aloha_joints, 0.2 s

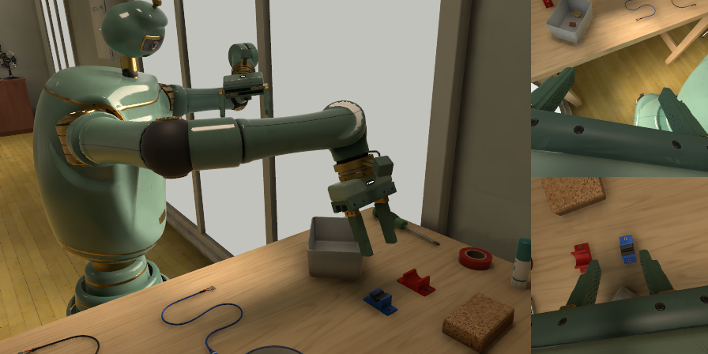R joints 112 47 -98 74 -136 99 51, 670 -407 119, 27 -27 -92, -80 -60 -6, 51. L joints 93 47 -48 129 -97 85 -33, 405 60 272, 5 -75 -65, -100 0 -7, 110. Torso joints 206. Camera 515 -1054 468, -5 94 -33, 100 4 -4
[1.616, 0.824, -0.841, 2.254, -1.685, 1.478, -0.573, 1.00, 1.963, 0.824, -1.713, 1.283, -2.368, 1.719, 0.895, 0.46, 0.206]

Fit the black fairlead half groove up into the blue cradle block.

[1.616, 0.824, -0.841, 2.254, -1.686, 1.478, -0.572, 1.00, 2.019, 0.806, -1.777, 1.350, -2.468, 1.784, 0.939, 0.50, 0.206]
